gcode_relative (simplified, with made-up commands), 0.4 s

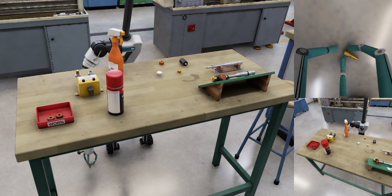R 317 -373 16, 0 0 -100, -95 32 0, 27, tips 0 -20 199, 17 10 200, -17 10 199. Base. Camera 1988 -496 1714, -79 29 -54, 32 95 3

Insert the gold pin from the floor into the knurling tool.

G91 G1 X0.0 Y-0.3 Z-0.4 A0.0 B0.0 C0.0 S21.3
M100 (thumb) 0.0 3.1 0.0
M100 (index) -4.4 -2.6 -0.1
M100 (middle) 3.7 -2.5 -0.5
